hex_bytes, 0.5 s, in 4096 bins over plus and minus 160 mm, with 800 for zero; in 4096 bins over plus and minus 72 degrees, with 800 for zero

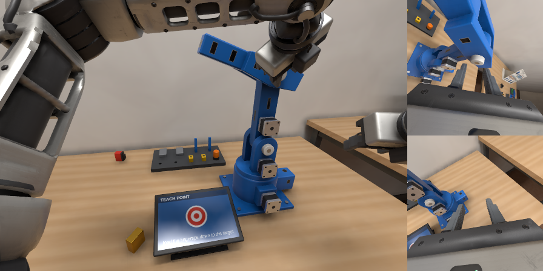R 327 173 320, 20 64 75, 97 -2 -23, 49. L 178 44 413, 33 55 77, 75 -64 14, 37. Base. Head 35 25. Camera 443, 0 42 91, 100 0 0

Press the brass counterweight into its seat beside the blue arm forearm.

67D5ED70B87D98F8F98E971764D5798696D480DA8B800800800800800
